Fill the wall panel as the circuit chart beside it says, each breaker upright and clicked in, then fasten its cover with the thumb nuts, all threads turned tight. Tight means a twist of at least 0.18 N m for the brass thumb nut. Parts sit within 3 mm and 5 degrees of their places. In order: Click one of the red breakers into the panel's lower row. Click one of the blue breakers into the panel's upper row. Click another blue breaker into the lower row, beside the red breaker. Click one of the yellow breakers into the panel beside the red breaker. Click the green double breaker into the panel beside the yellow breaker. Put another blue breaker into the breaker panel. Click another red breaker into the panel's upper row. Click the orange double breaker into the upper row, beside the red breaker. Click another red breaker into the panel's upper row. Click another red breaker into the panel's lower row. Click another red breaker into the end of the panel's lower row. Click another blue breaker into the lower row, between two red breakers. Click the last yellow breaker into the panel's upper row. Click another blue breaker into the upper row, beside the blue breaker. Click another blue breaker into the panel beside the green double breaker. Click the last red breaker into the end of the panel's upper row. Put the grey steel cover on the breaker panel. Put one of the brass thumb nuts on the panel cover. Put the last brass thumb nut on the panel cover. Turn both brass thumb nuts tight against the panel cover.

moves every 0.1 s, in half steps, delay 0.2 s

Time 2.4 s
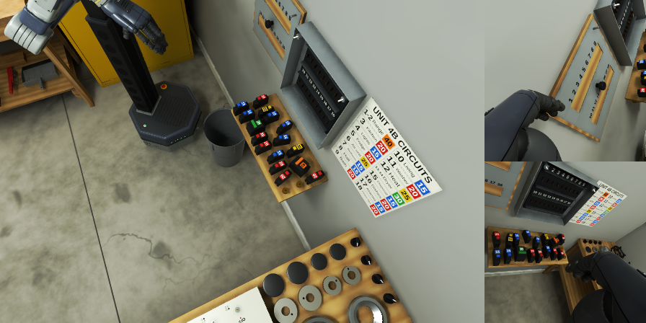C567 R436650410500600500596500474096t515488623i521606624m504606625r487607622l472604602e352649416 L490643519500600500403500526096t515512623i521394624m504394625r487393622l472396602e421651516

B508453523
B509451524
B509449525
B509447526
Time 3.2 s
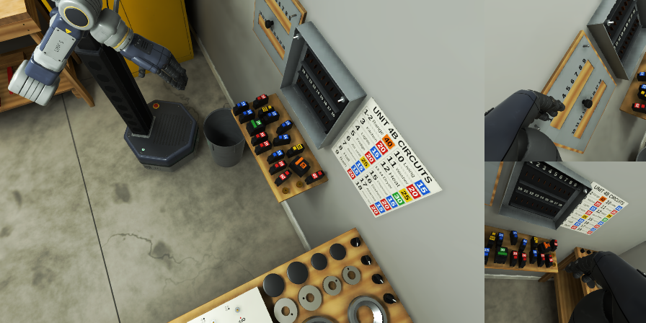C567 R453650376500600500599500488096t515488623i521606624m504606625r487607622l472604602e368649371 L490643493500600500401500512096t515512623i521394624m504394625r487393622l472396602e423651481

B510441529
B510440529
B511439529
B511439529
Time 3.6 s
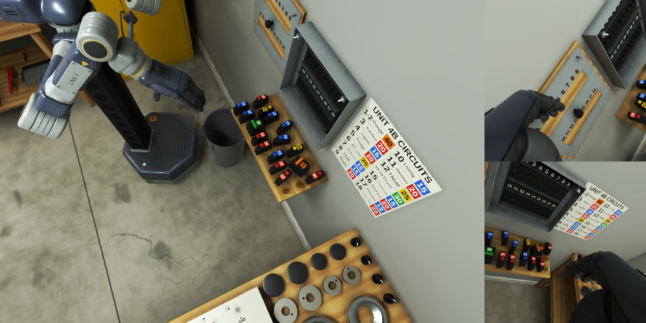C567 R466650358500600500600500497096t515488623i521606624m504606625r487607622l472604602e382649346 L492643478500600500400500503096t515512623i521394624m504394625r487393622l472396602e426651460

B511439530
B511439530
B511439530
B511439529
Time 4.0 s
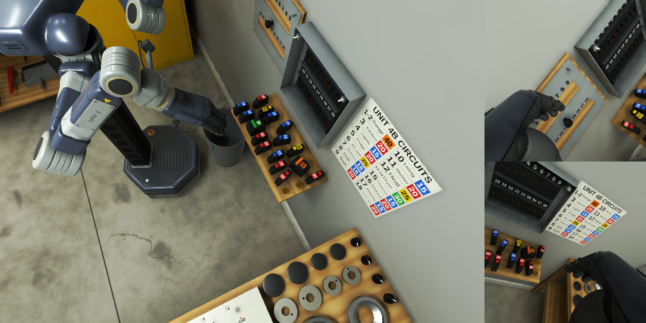C567 R480650340500600500600500506096t515488623i521606624m504606625r487607622l472604602e398649320 L495643461500600500400500493096t515512623i521394624m504394625r487393622l472396602e432651438

B511440529
B511441529
B510442529
B510442528
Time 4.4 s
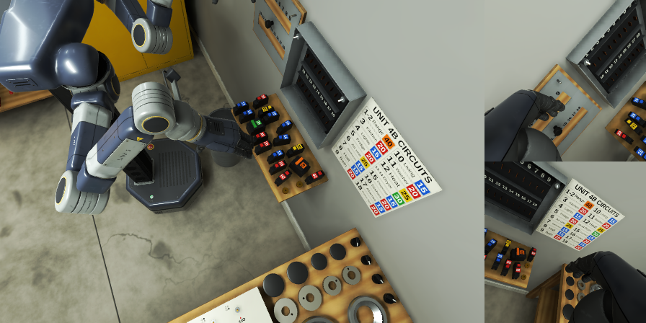C567 R496650324500600500599500516096t515488623i521606624m504606625r487607622l472604602e416649296 L501643446500600500401500484096t515512623i521394624m504394625r487393622l472396602e439651416

B510444527
B510446526
B509447526
B509449525
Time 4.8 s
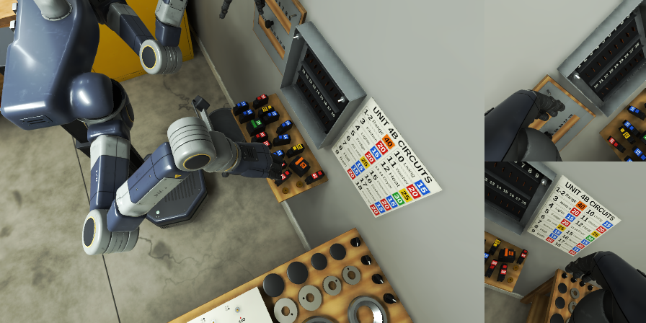C567 R513650310500600500597500524096t515488623i521606624m504606625r487607622l472604602e435649276 L506643432500600500403500476096t515512623i521394624m504394625r487393622l472396602e448651397

B508451524
B508453522
B508455522
B507458521
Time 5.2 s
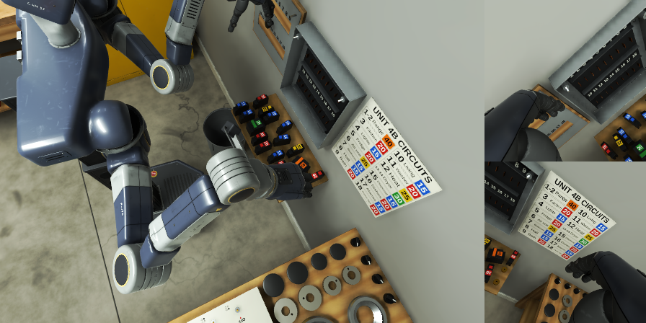C567 R528650299500600500595500531096t515488623i521606624m504606625r487607622l472604602e454649258 L513643420500600500405500469096t515512623i521394624m504394625r487393622l472396602e457651381

B507461519
B506464517
B506466516
B505469516
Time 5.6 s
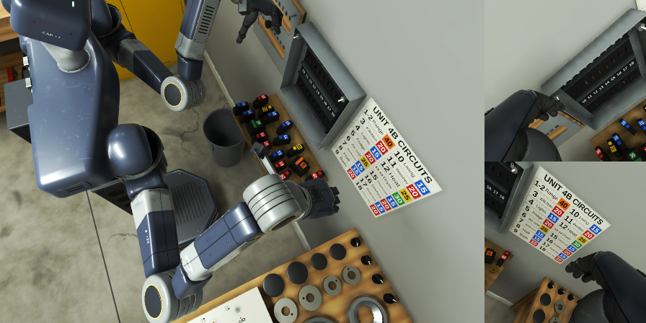C567 R541650291500600500593500537096t515488623i521606624m504606625r487607622l472604602e470649245 L518643411500600500407500463096t515512623i521394624m504394625r487393622l472396602e465651367

B505472514
B504475512
B503478510
B503481509
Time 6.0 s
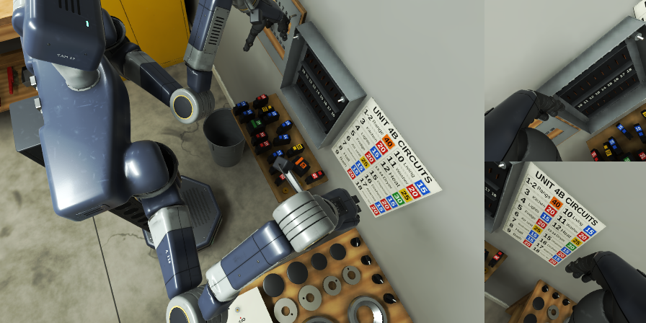C567 R551650285500600500591500541096t515488623i521606624m504606625r487607622l472604602e483649236 L523643404500600500409500459096t515512623i521394624m504394625r487393622l472396602e472651358

B502485508
B502488506
B501491504
B501495502
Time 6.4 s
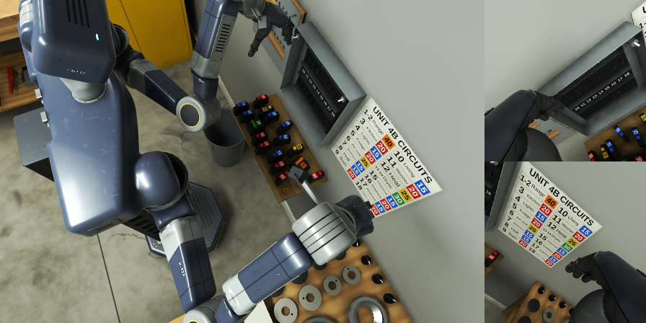C567 R557650282500600500590500544096t515488623i521606624m504606625r487607622l472604602e491649231 L526643401500600500410500456096t515512623i521394624m504394625r487393622l472396602e477651353

hold
hold
hold
R496504501 L496504501
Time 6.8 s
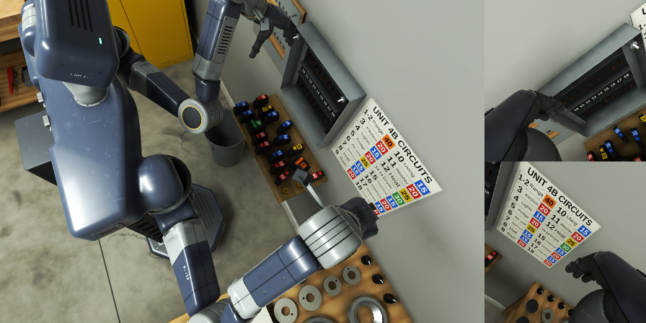C567 R559650282500600500590500544096t515488623i521606624m504606625r487607622l472604602e493649230 L526643400500600500410500456096t515512623i521394624m504394625r487393622l472396602e478651351

R497520499e500520500 L497518499e500520500
R497536499e500536500 L497536499e500536500
R497542499e503544501 L497546499e500546500
R496542501e503544501 L496544501e500544500
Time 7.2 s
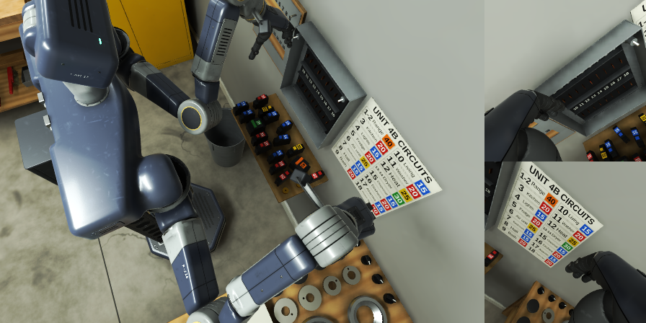C567 R558653282500600500590500544096t515488623i521606624m504606625r487607622l472604602e493651230 L526646400500600500410500456096t515512623i521394624m504394625r487393622l472396602e478653351

R497534503e503538501 L495536504e502536499
R495520504e503526501 L495520504e500526500
L496506501
hold
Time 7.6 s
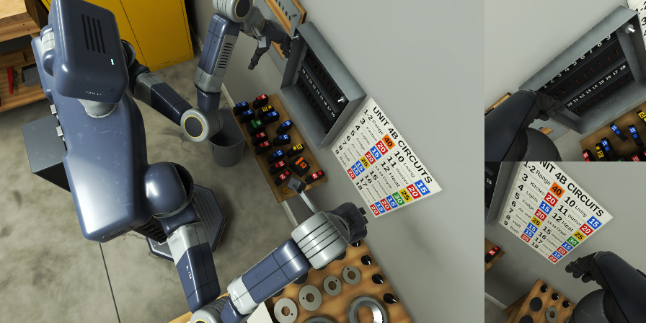C567 R559662282500600500590500544096t515488623i521606624m504606625r487607622l472604602e493661230 L526655400500600500410500456096t515512623i521394624m504394625r487393622l472396602e478662351

hold
hold
hold
hold
Li501500500r500507501l500501501
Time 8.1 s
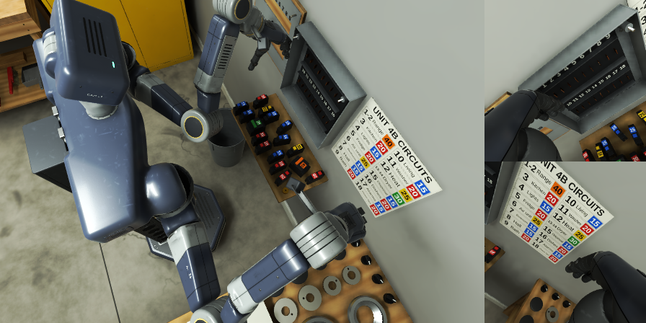C567 R558662282500600500590500544096t515488623i521606624m504606625r487607622l472604602e493662230 L526655400500600500410500456096t515512623i521394624m504394625r487393622l472396602e478663351

Li502500500m501500500r500533498l502518507
Lm502500500r502562474l505549500
Li502500500r502556453l507563474
Lr503533451l505545454
Lr502508471l503517458
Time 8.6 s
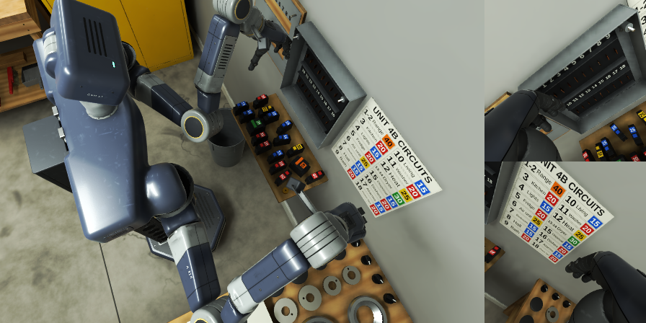C567 R558662282500600500590500544096t515488623i521606624m504606625r487607622l472604602e493662230 L526655400500600500410500456096t515512623i523395624m505394625r487428618l474416609e478663351

Ll500501479
Ll501500496
Lr500499496l501500498
Ri501500500r500494501l500499500
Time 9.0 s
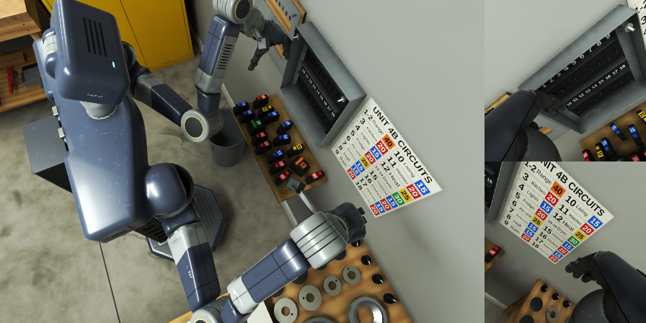C567 R558662282500600500590500544096t515488623i521606624m504606625r487607622l472604602e493662230 L526655400500600500410500456096t515512623i524395624m506394625r490461570l478461562e478663351

Ri502500500m501500500r500467498l502482507
Rm502500500r502438474l505451500 Ll500500499
Ri502500500m502500500r502444453l507437475
Rr503467451l505454453
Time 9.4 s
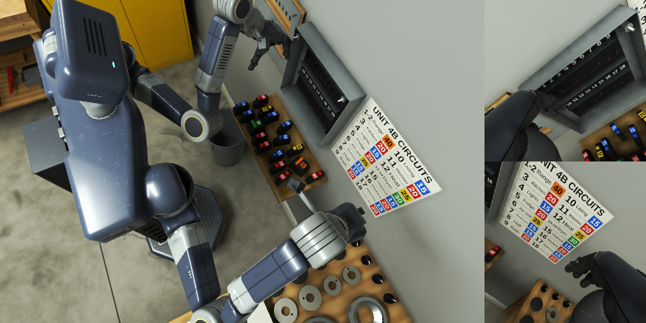C567 R558662282500600500590500544096t515488623i522605624m504606625r487586622l473594607e493662230 L526655400500600500410500456096t515512623i524395624m506394625r490460567l479461560e478663351

Rr502492471l503482460
Rl500499479
Rl501500496
Rr500501496l501501496
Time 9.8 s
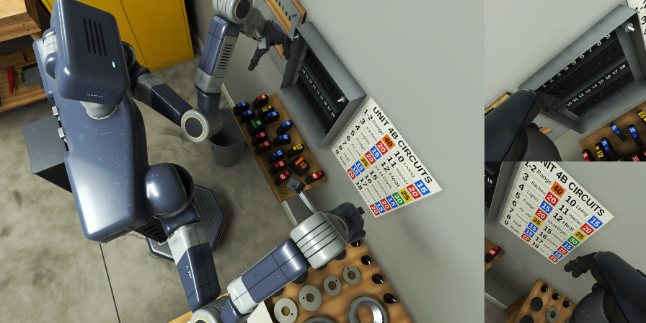C567 R558662282500600500590500544096t515488623i524605624m506606625r490539571l478538564e493662230 L526655400500600500410500456096t515512623i524395624m506394625r490460566l479461560e478663351

L496496506501498497500
Rr500500498l500500499 L496490512502494495500e505506509
Rr500500499l500500499 L496486518503490490500e510512516
L498482524504486488500e516518526
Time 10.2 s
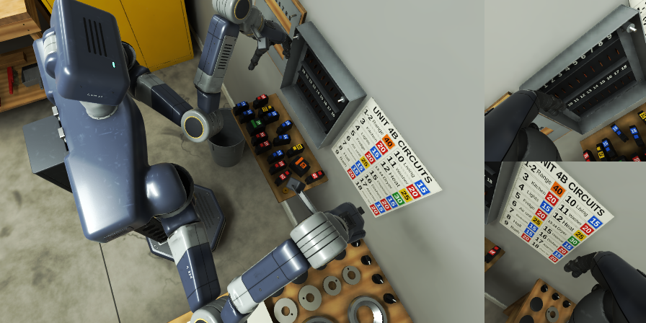C567 R558662282500600500590500544096t515488623i524605624m506606625r490540567l479539560e493662230 L526655401501600501411501455096t515512623i524395624m506394625r490460566l479461560e478664351

Rl500501500 L498476530507484485500e517522532
L497468535510482480500e517524536
L495466535511480477500e521530548
R496500499 L495466534512480475500e521536554
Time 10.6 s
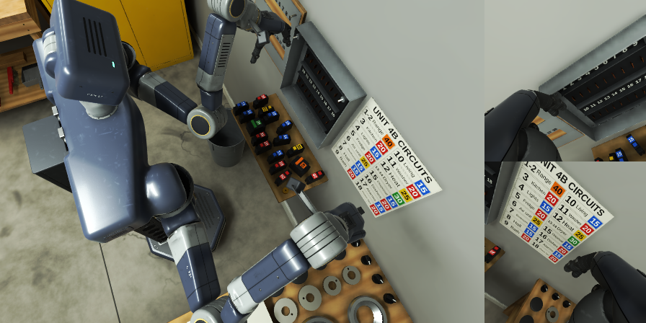C567 R558662282500600500590500544096t515488623i524605624m506606625r490540566l479539559e493662230 L527650406511599506417512445096t515512623i524395624m506394625r490460566l479461560e481667356

L496464531514480474500e518536559
L497462527516480473500e516536564
L496468520518482473500e512542572
R496498501 L498474513520488472500e507546576
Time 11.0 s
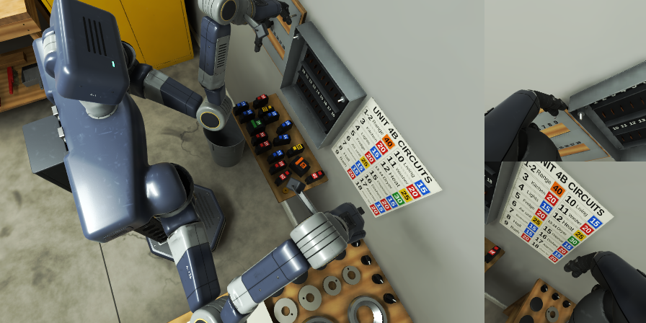C567 R558662282500600500590500544096t515488623i524605624m506606625r490540566l479539560e493662230 L527642414528594519431533436096t515512623i524395624m506394625r490460566l479461560e485674368

L502482506521492474500e501546582
L505496496520496478500e495546582
L509510489519500483500e487546585
L512526481518504485500e481546585
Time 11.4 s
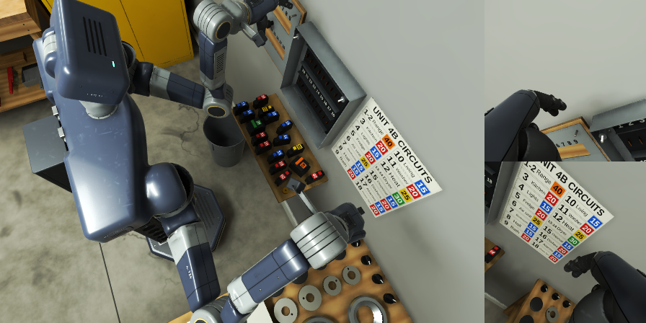C567 R558662282500600500590500544096t515488623i524605624m506606625r490540566l479539560e493662230 L529636416543582536446556437096t515512623i524395624m506394625r490460566l479461560e487684385

L513544476516508490500e474544583
L512562475513510495500e466542579
L512578473509512501500e460540575
L507592472505516507500e456540568
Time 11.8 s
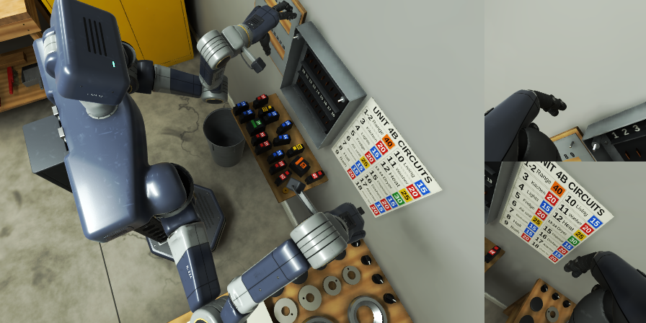C567 R558662282500600500590500544096t515488623i524605624m506606625r490540566l479539560e493662230 L533644412552572545450569448096t515512623i524395624m506394625r490460566l479461560e483694403

L502602474500516511500e453536561
L495610474496514514500e453532554
L487614475493514517500e451530549
L479614476490514520500e451528542
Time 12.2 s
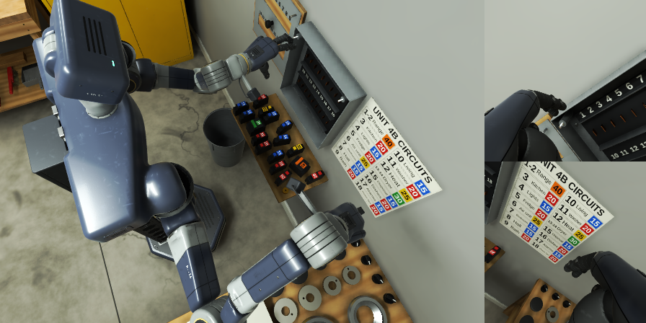C567 R558662282500600500590500544096t515488623i524605624m506606625r490540566l479539560e493662230 L535665406553574542441568456096t515512623i524395624m506394625r490460566l479461560e473703419

L471610476488512521500e453526535
L465602478486510520500e455524530
L463592479486508520500e460520525
L462582482488506519500e464516519
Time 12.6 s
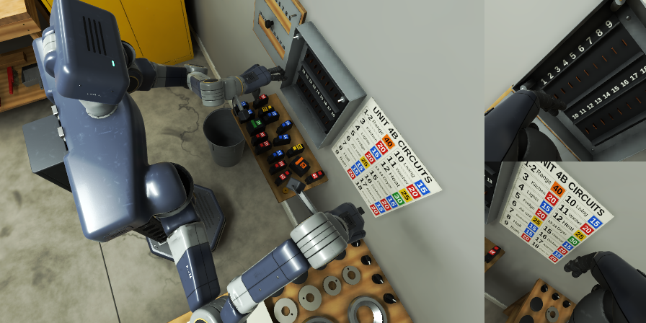C567 R558662282500600500590500544096t515488623i524605624m506606625r490540566l479539560e493662230 L530691400545583532428555458096t515512623i524395624m506394625r490460566l479461560e462709428

L462570483487506517500e469514515
L467558484488504515500e474512511
L472544486491502511500e481510507
L478530491493502509500e487506505
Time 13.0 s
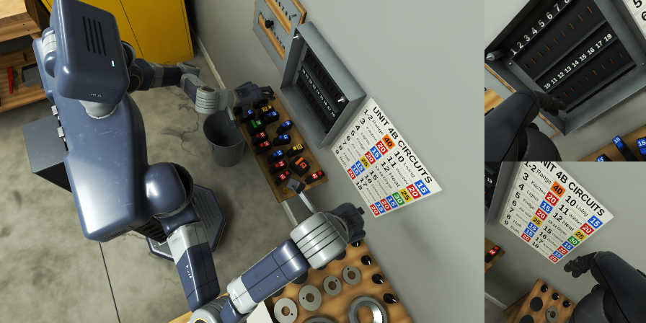C567 R558663282500600500590500544096t515488623i524605624m506606625r490540566l479539560e493662230 L522708395535591521419541457096t515512623i524395624m506394625r490460566l479461560e454713433

L483518495e491504503
L491506499
L496500499498500501500
hold
